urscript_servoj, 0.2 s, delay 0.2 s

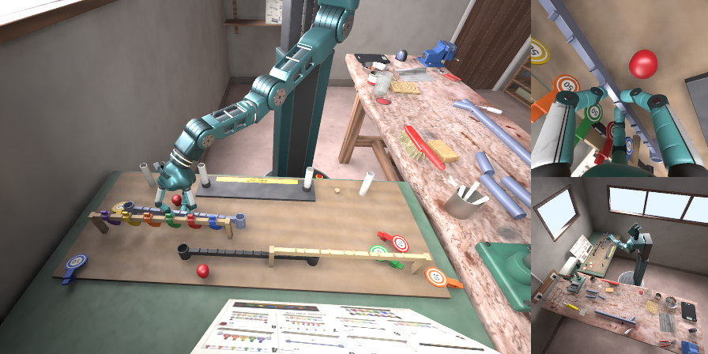R joints 61 60 32 -8 -40 -148, 437 -606 41, 31 -14 -94, -9 98 -17, 24, tips 0 -25 152, 9 5 151, -22 13 153. Torso joints 557. Base. Camera 913 -495 612, -68 21 -71, 29 96 1
servoj([1.0684, 1.0488, 0.5559, -0.1429, -0.6945, -2.5812])
rq_move(213)
set_thumb([0.000, -0.025, 0.152])
set_index([0.009, 0.005, 0.151])
set_middle([-0.022, 0.013, 0.153])
set_torso([0.557])
set_base([0.000, 0.000, 0.0000])

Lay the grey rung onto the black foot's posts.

servoj([1.0685, 1.0415, 0.6512, -0.1302, -0.7799, -2.5984])
rq_move(239)
set_thumb([0.000, -0.022, 0.151])
set_index([0.000, 0.000, 0.146])
set_middle([-0.019, 0.011, 0.152])
